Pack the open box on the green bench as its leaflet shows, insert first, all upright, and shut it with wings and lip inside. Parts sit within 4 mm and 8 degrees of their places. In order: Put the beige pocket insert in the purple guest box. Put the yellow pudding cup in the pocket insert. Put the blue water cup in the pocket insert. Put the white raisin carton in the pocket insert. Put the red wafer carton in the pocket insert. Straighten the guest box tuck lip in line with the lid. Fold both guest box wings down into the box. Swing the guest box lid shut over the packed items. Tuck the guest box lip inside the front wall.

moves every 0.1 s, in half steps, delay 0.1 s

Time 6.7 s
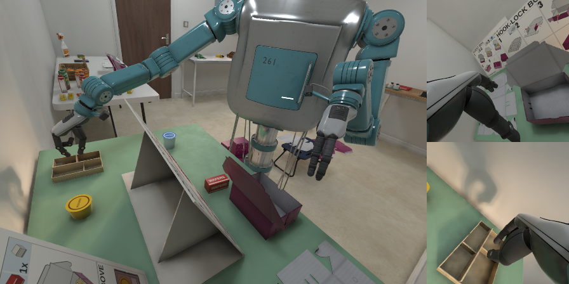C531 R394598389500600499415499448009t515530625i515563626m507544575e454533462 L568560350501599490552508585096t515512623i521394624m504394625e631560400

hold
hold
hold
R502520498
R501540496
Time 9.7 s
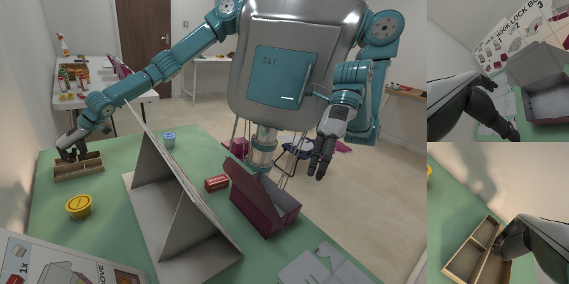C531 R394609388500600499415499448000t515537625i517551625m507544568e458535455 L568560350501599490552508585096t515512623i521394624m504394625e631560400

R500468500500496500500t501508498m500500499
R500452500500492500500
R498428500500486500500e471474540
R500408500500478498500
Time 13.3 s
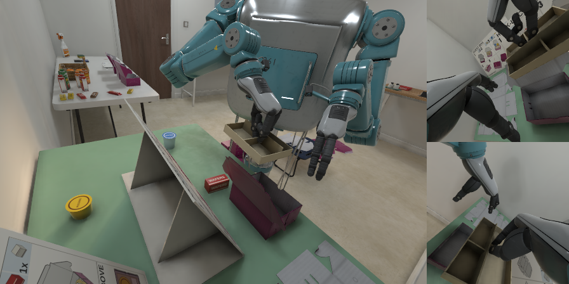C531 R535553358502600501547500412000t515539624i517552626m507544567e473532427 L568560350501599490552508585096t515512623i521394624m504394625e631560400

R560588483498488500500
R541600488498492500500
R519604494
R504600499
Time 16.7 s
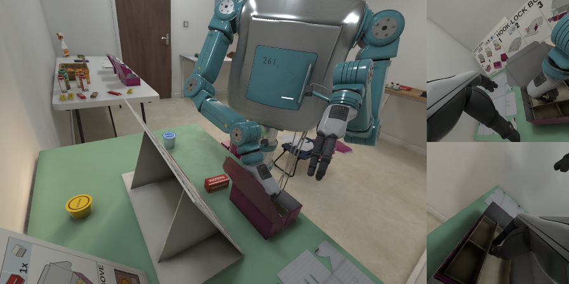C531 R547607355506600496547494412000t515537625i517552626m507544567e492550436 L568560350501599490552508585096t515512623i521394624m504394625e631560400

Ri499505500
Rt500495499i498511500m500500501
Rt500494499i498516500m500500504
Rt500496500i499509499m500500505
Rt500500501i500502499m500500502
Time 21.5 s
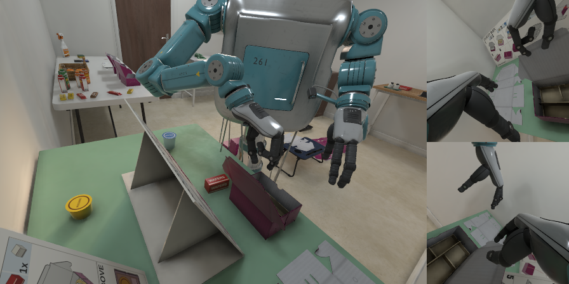C531 R533560346512599488568483429017t515525624i515569626m506544574e458537413 L575560346503599490534508594096t515512623i521394624m504394625e626560408

R406444489501504504500t500482500i500517500
R404444489501504506500t500487500i500512500
R402444490501504506500
R400448488503506506500
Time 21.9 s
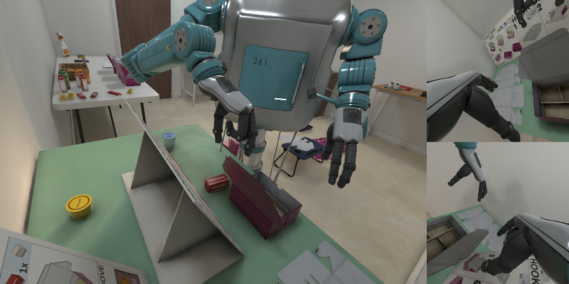C531 R512548344508599488567485427046t515505624i515589626m506544574e447528416 L575560346503599490534508594096t515512623i521394624m504394625e626560408

R398454488503508506500
R396458489503508506500
R396462487505508507500
R394470487505510507500
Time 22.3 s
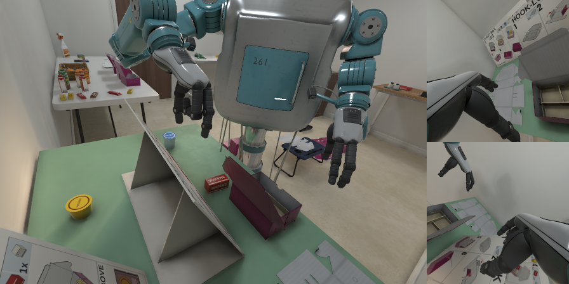C531 R490538342504599490563490423048t515503624i515590626m506544574e438519421 L575560346503599490534508594096t515512623i521394624m504394625e626560408

R392486489505512507500
R391504492505514507500
R393524495505514507500
R398544499505514505500
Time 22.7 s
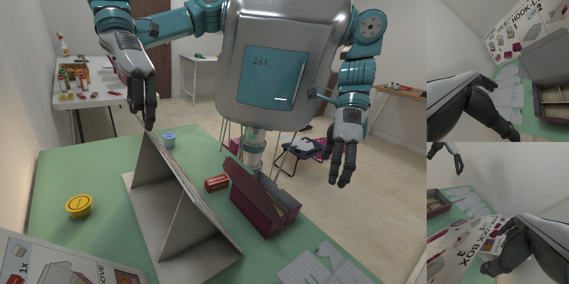C531 R466536340498600494556496417048t515503624i515590626m506544574e433513425 L575560346503599490534508594096t515512623i521394624m504394625e626560408

R405560501503514504500
R411570504503512504500
R418578507503512504500
R424584508502512502500
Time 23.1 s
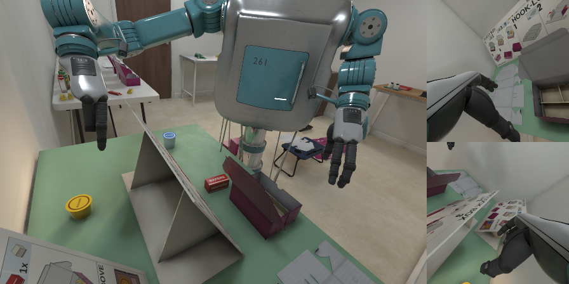C531 R446550341496600497548499412048t515503624i515590626m506544574e430514431 L575560346503599490534508594096t515512623i521394624m504394625e626560408

R428586507502512502500
R430588507502510502500
R436592506502510502500
R444596504501512504500
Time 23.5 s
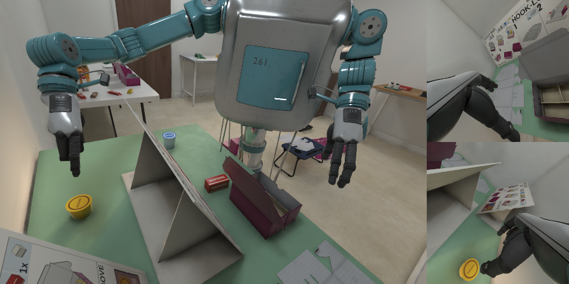C531 R431569342495600499541501409048t515503624i515590626m506544574e431519434 L575560346503599490534508594096t515512623i521394624m504394625e626560408

R462600503501510504500
R478596502501508504500
R492580501503506504500
R498558500501504504500
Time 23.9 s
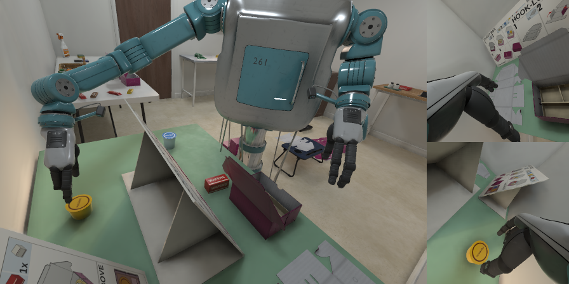C531 R423589343493600501535503406048t515503624i515590626m506544574e436526431 L575560346503599490533508594096t515512623i521394624m504394625e626560408

R502530500
hold
R500500500
hold
R500502500
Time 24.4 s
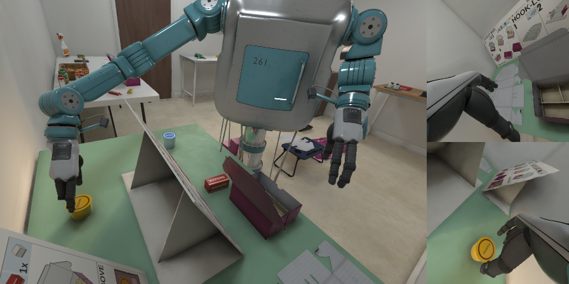C531 R423595343492600501534504406048t515503624i515590626m506544574e439528430 L575560346503599490534508594096t515512623i521394624m504394625e626560408

R502516500
R504532499502502500500
R504536499
R502532498500500500500
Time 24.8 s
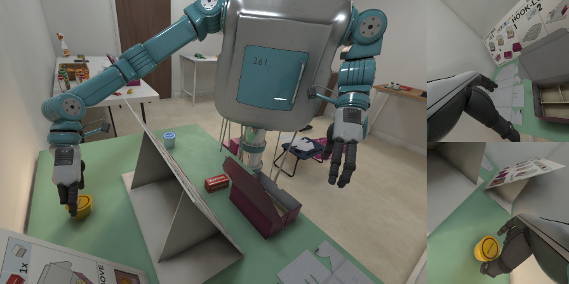C531 R424600343492600502533504406048t515503624i515590626m506544574e440530428 L575560346503599490533508594096t515512623i521394624m504394625e626560408

R500524500
R500516500
R500510500
hold
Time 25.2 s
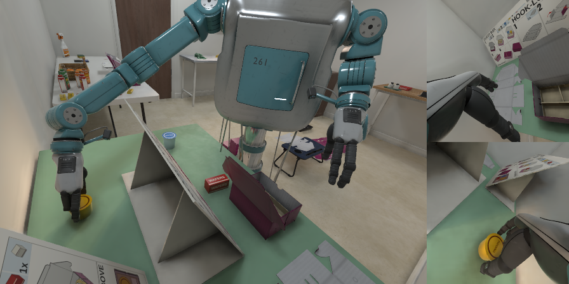C531 R424604343493600502533504406048t515503624i515590626m506544574e443531426 L575560346503599490533508594096t515512623i521394624m504394625e626560408

hold
Rt500504500i500498500
Rt500510500i500493500
Rt500513500i500489500
Rt500511500i500489500
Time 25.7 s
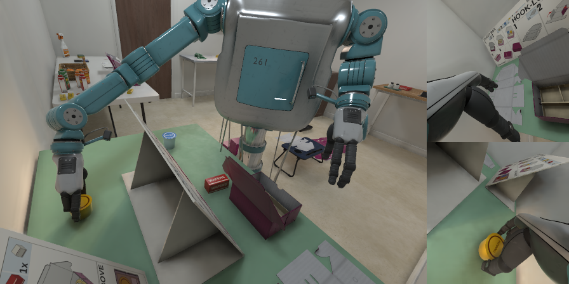C531 R424604343492600502533504406040t515510624i515585626m506544574e443532426 L575560346503599490534508594096t515512623i521394624m504394625e626560408

Rt500501500i500499500
Rt500505500i500496500m500500498
Rt500507499i500494499m500500497
Rt501508499i501492499m500500497
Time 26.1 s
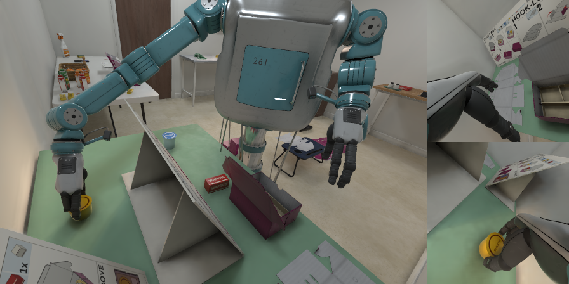C531 R424604343492600502533504406031t515516624i515580626m506544573e443532426 L575560346503599490534508594096t515512623i521394624m504394625e626560408

Rt501508499i501491499m500500497
Rm500500497
Rm500500497
R500498500m500500497
R500492500
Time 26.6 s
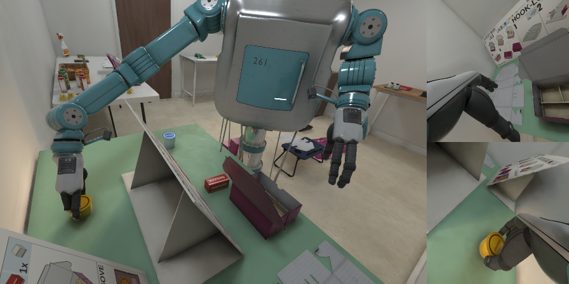C531 R424604343492600502533504406030t515517624i516579625m507544569e443532426 L575560346503599490534508594096t515512623i521394624m504394625e626560408

R500484500m500500497e487488506
R500472500500498500500
R500454500500496500500m500500497
R500432500500492498500
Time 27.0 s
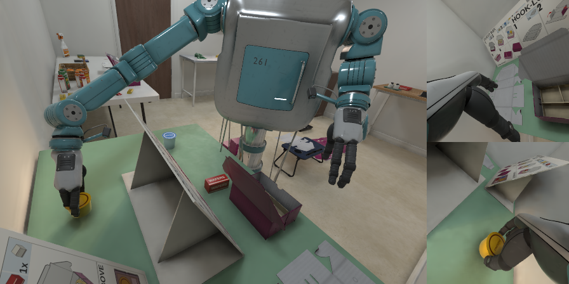C531 R424601343492600502534504406030t515517624i516579625m507544565e441530427 L575560346503599490534508594096t515512623i521394624m504394625e626560408

R502412500500490498500
R512398500500488498500
R524394498500488498500
R534396496502488498500
